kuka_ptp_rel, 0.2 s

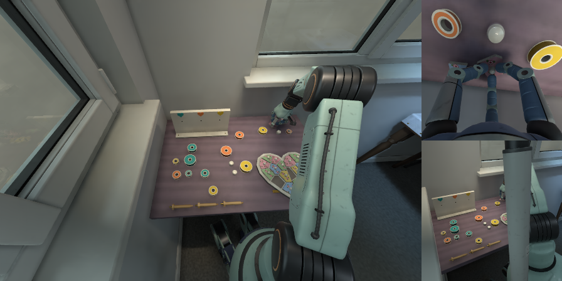R joints 40 41 77 17 46 -105, 478 -387 25, 17 -2 -99, 56 82 8, 17, tips 0 -16 146, 14 8 146, -14 9 146. Torso joints 150. Base. Camera 52 184 632, 57 -21 -79, -35 -94 0

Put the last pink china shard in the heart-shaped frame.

PTP_REL {A1 0.03, A2 0.02, A3 0.06, A4 0.04, A5 -0.07, A6 -0.07}
GRIP(15.7)
SET_thumb({thumb_x 0.0, thumb_y 2.5, thumb_z -0.3})
SET_index({index_x -1.9, index_y -0.9, index_z -0.2})
SET_middle({middle_x 2.8, middle_y -1.4, middle_z -0.8})
